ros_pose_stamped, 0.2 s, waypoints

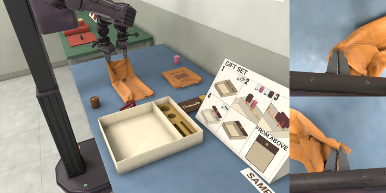R 277 106 114, 3 8 -100, -47 88 6, 4. L 392 110 114, 1 7 -100, -42 -90 -7, 2. Base. Camera 24 -1277 706, 27 80 -54, 92 -37 -9
right_pose: {position: {x: 0.2768, y: 0.1055, z: 0.1135}, orientation: {x: -0.244, y: 0.969, z: 0.035, w: 0.022}}
right_gripper: {position: 0.0039}
left_pose: {position: {x: 0.3924, y: 0.1095, z: 0.1139}, orientation: {x: -0.976, y: 0.217, z: 0.003, w: 0.036}}
left_gripper: {position: 0.0021}
base: {forward: 0.0000, left: 0.0000, turn_left: 0.000}

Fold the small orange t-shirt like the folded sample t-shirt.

right_pose: {position: {x: 0.2781, y: 0.0932, z: 0.1338}, orientation: {x: -0.244, y: 0.968, z: 0.043, w: 0.032}}
right_gripper: {position: 0.0026}
left_pose: {position: {x: 0.3924, y: 0.0969, z: 0.1351}, orientation: {x: -0.975, y: 0.217, z: 0.008, w: 0.047}}
left_gripper: {position: 0.0000}
base: {forward: 0.0000, left: 0.0001, turn_left: 0.000}
